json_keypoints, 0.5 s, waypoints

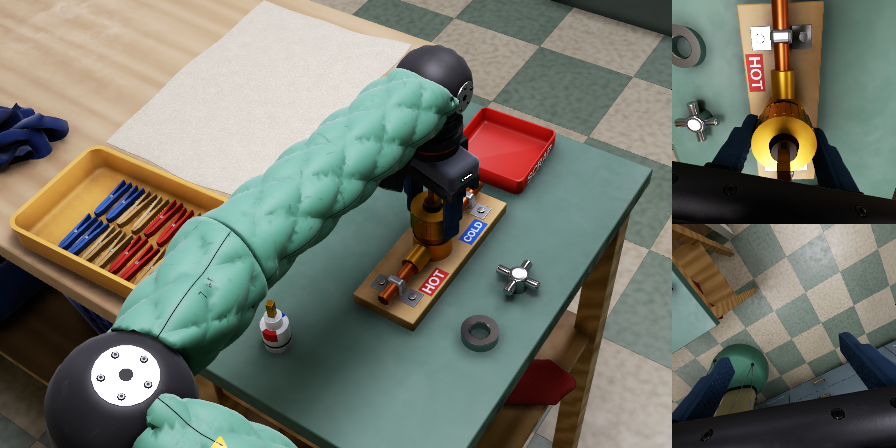R 674 -586 295, 0 0 -100, 0 -100 0, 110. L 735 -39 79, 0 0 -100, 100 5 0, 55. Base. Camera 125 490 943, 58 -36 -73, -60 -80 -8
{"right": {"points": [674.4, -586.6, 415.1, 674.1, -521.4, 295.3, 674.2, -651.4, 295.0]}, "left": {"points": [735.1, -39.2, 198.9, 772.1, -37.4, 78.8, 697.6, -40.8, 79.0]}, "base": [0.0, 0.0, 0.000]}

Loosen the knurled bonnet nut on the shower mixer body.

{"right": {"points": [674.1, -586.3, 415.5, 673.8, -521.0, 295.7, 673.8, -651.0, 295.4]}, "left": {"points": [735.5, -38.0, 202.6, 779.4, -35.6, 82.4, 690.8, -39.9, 82.7]}}
